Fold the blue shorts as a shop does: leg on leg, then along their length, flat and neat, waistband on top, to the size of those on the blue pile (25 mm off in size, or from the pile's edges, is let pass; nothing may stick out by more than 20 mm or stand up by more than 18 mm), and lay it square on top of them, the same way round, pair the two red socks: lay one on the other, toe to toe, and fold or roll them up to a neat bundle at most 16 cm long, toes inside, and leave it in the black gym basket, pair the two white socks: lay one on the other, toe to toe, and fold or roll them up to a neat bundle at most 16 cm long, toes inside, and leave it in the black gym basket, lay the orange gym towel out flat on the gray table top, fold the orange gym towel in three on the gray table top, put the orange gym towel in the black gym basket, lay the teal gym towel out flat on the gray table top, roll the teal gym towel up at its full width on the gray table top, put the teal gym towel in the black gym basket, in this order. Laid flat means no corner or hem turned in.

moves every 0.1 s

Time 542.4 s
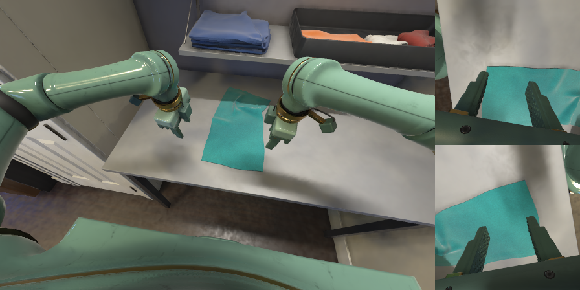C556 R539599316498599514469513406050e605552278 L471600329506598518530481593050e398554301 E509556

E483500
E468500
E463500
hold
hold
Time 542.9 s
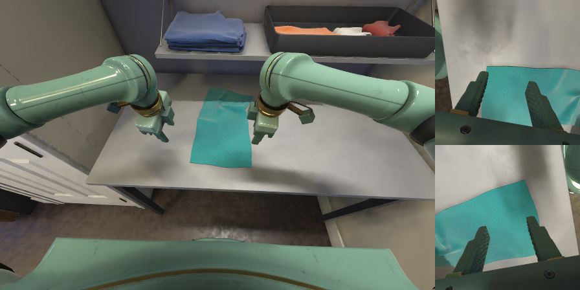C556 R527599321496599514482513403050e598552292 L458600324504598518518481597050e389553287 E501556

hold
hold
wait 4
L501500501
L502502504501501499500
L504503507503502497500e499501499
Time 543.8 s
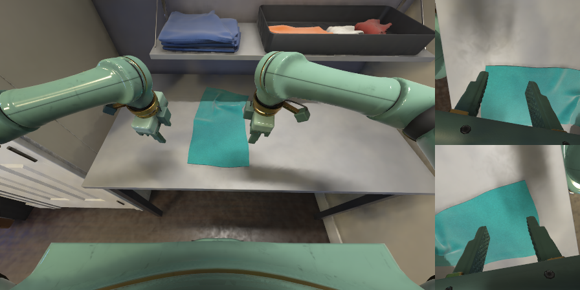C556 R526599321496599514483513402050e597552294 L457600325504598519517480597050e388554286 E500556

L505504511505502496500e498500498
L506505515506504495500e498501498
L508507519508505494500e498502498
L509507524511507494500e498504497
L510506528514509494500e498503497
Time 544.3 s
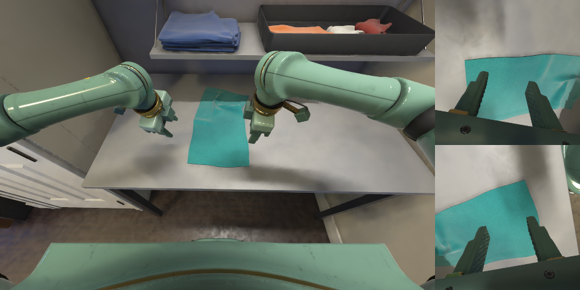C556 R526599321496599514483513402050e597552294 L461604334515594531522466591050e387555285 E500556

L509505531516511495500e498503497
L509503534519514495500e497504496
L509501535522516496500e497505496
L508498534525519499500e497505495
L508496532528521501500e497505495
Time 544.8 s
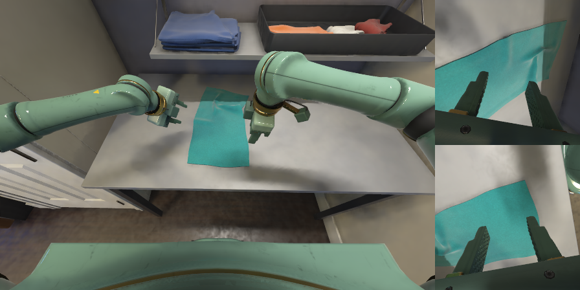C556 R526599321496599514483513402050e597552294 L466605353533576555542436564050e387557283 E500556

L509494527530524503500e496505495
L510495520531526506500e496506495
L510495512532528508500e496505494
L511496503533529509500e497505494
L512499494532530510500e497506494
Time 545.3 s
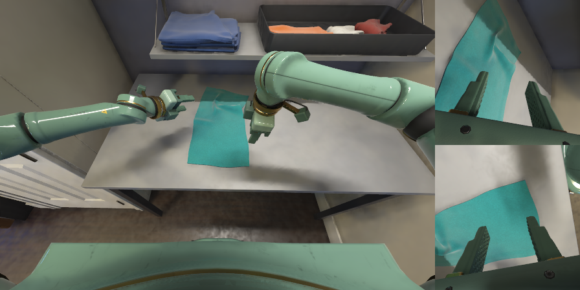C556 R526599321496599514483513402050e597552294 L472603363559545567566425493050e385559281 E500556

L511504485531531512500
L509510478530532512500
L507513471527532511500
L505517466524531511500
L502520463522529510500
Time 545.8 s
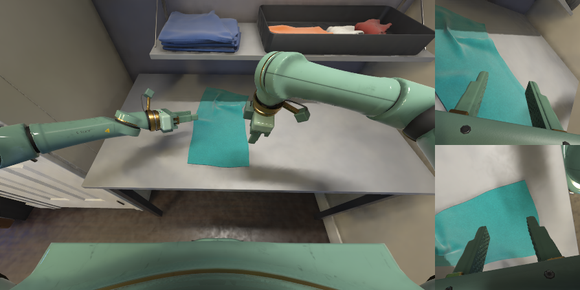C556 R526599321496599514483513402050e597552294 L476609350585530543552463423050e384562279 E500556

L498521462519528508500
L494521462515526507500
L492521464512523506500
L492518468510521505500
L491516473508518504500
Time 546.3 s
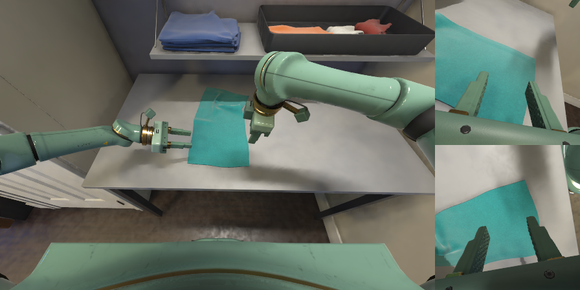C556 R526599321496599514483513402050e597552294 L473620330593534510513493401050e383564277 E500556

L492512479506513503500
L494508484504510502500
L496505490502506501500
L498502496500503501500
hold
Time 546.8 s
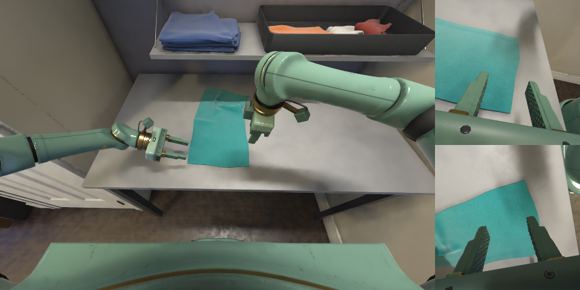C556 R526599321496599514483513402050e597552294 L470625323593537498497500400050e383564276 E500556

L501499499500500500500
hold
hold
R500500500
R499501502501499501500
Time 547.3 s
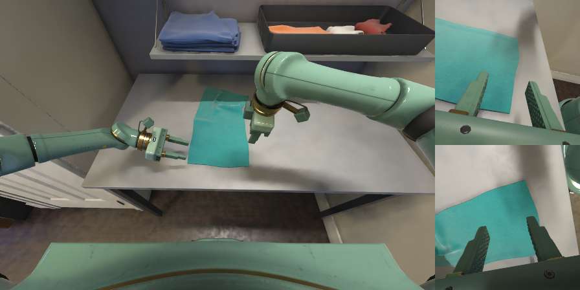C556 R526600322496599514483513402050e597552294 L471625323593537498497500400050e383564276 E500556

R498503505502498502500e502501499
R497505509503497503500e502499499
R495506513505496505500e502501498
R494507517507495506500e505504496
R494508521509493506500e505505496
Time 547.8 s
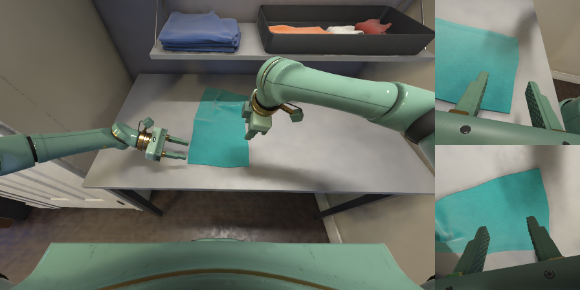C556 R523603329487597522490521403050e598553293 L471625323593537498497500400050e383564276 E500556

R494508526512490507500e507504495
R494507530515488507500e508505494
R494505533518485506500e508506493
R496504535522482505500e509506492
R497501536526480503500e510505491
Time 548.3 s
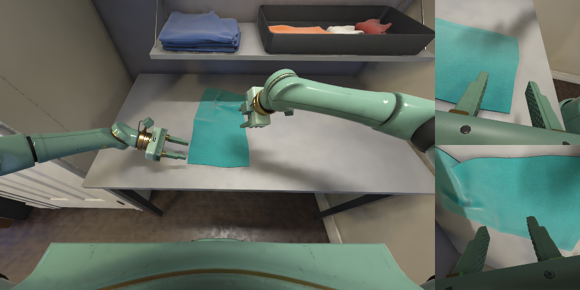C556 R520607347468583546513551415050e602556290 L471624323593537498497500400050e383564276 E500556

R499498535529478500500e510506491
R499496531531475497500e509507491
R499495525533473494500e510507490
R500494518535471492500e511506489
R499495509536470489500
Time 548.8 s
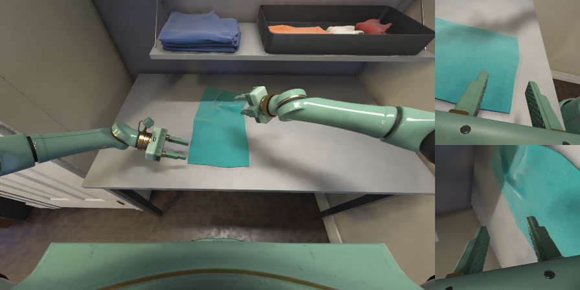C556 R519605360445553565551583475050e606559285 L471625323593537498497500400050e383564276 E500556

R499497500537469487500
R499501491536468486500
R500506482535468485500
R501510475533468486500
R502515469530469486500
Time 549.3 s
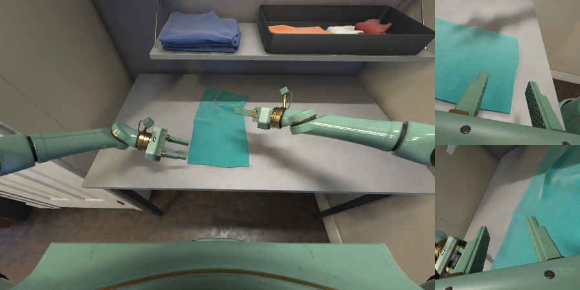C556 R519608352419532550559554560050e611561280 L471625323593537498497500400050e383564276 E500556

R504518465527470487500
R507520463524472489500e506502493
R509520464520474491500
R511519465517476492500
R511518467514478494500
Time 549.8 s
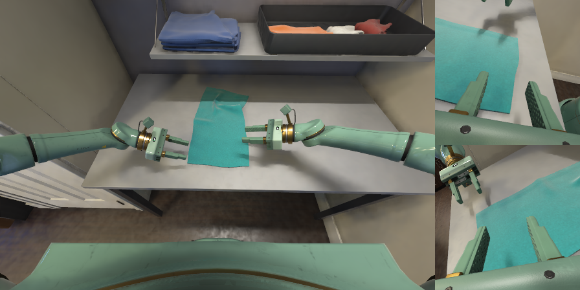C556 R524619332408534519524513596050e615563275 L471624323593537498497500400050e383564276 E500556

R511516471511481495500
R510513476508485496500
R508509483506489497500
R505506489503493499500
R502503495501497500500
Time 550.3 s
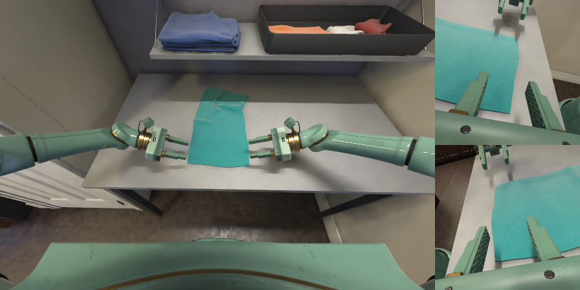C556 R528624322407537503503500600050e616563273 L471624323593537498497500400050e383564276 E500556

hold
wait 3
R499499500
hold
hold
hold
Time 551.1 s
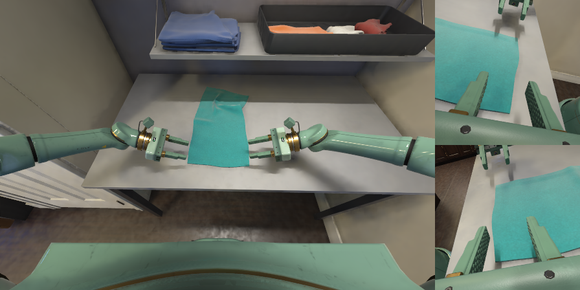C556 R528624322407537503503500600050e616563274 L471624323593537498497500400050e383564276 E500556

R498504499500500498500 L502504501500500502500
R496509498500500495503 L504509502500500504500
R495513498500500494500 L505513503500500505500
R495515498500500494504 L506515502500500506497
R495516497500500493500 L506516502500500507500
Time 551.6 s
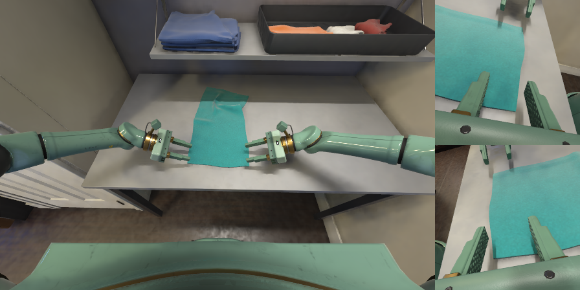C556 R525631321411545502503500600054e614564276 L473631324589545497497500400047e386564279 E500556

R495516498500500493500 L506516502501500507500
R496514499500500494500 L505514501501500507500
R497511500500500495500 L504510500500500505500
R499506500500500497500 L502505499500500503500
hold
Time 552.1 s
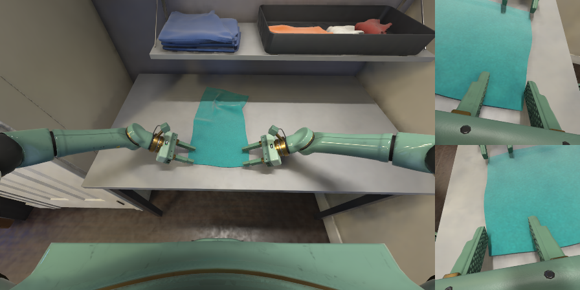C556 R524637321415553502503500600054e611564279 L475636325585553498497500400047e389565282 E500556

hold
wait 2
R500500499 L500500500
R500503499 L500503500
R500505500 L500505499
R500506500 L500506499
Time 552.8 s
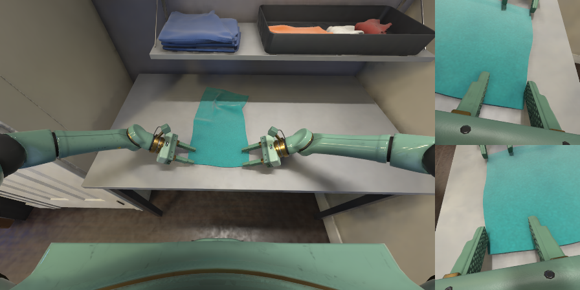C556 R524638321415553502503500600054e610564279 L475638325585553498497500400047e390565282 E500556

R500506500 L500506500
R500504500 L500505500
R500503500
hold
L500503500
hold
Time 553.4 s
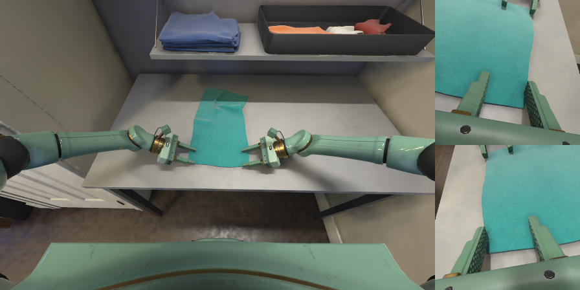C556 R524640321415553502502500600054e610566279 L475639325585552498497500400047e391567283 E500556

R500502500500500499494
R500502501 L500502500
R500502502500500499495 L500502500499500501494
R500502502
R500502502500500500495 L500503501500500501496
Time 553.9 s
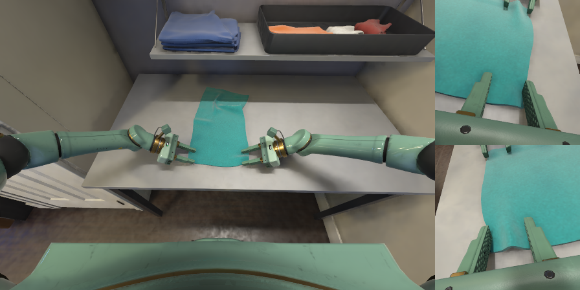C556 R524640321415553502502500600044e609566280 L475639325585553497497500400041e391567283 E500556

R500502503
R500502503501500499494 L500502501500500500495
R500502504 L500502502
R500502503500500499496 L500503502499500501495
R501502503
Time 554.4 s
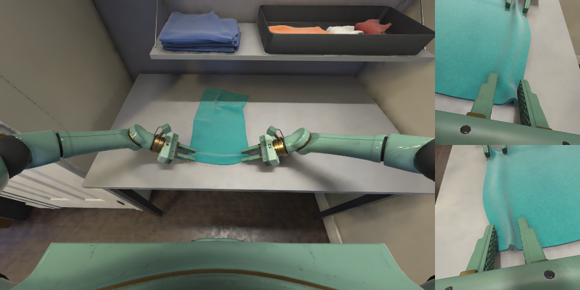C556 R524640323415553502502500600029e609566280 L476639326585552497497500400028e391567283 E500556

R501502503500500500494 L499502502500500501495
R500502503 L499503502
R500502503500500499496 L499503502500500501494
R501502504 L500503502
R501502503500500499494 L500503502500500501495
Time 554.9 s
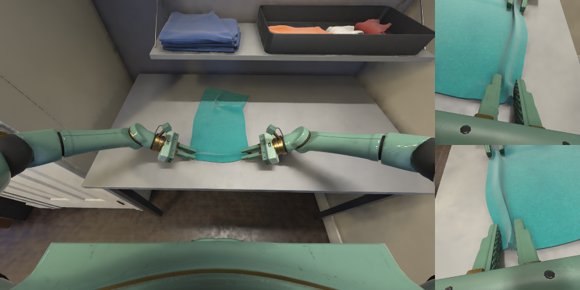C556 R524640324415553502502500600019e608566281 L476639327585553497497500400018e392567284 E500556

R501502503 L499502502
R501502503500501499495 L499502502500499501496
R500503503 L499503502
R500503503500500500497 L499503502500500500496
R501502503
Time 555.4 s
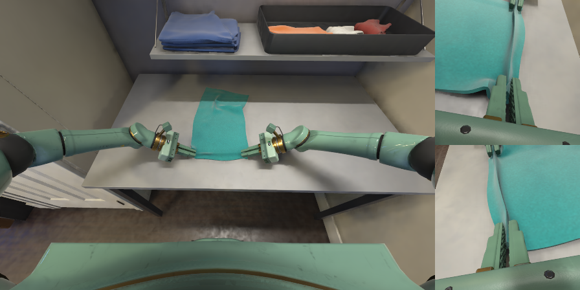C556 R524640326415552502502500600006e607567281 L476639328585552498497500400006e392567284 E500556

R501502503 L499503502500500501500
R501502504 L499503503
R501502504
L499502502500500501490
hold
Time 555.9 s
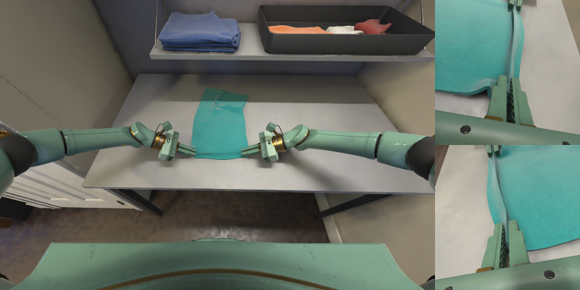C556 R524640327415552502502500600006e606567282 L476639329585552497497500400005e393567284 E500556

L499503501
hold
R501503501501500499490
hold
hold
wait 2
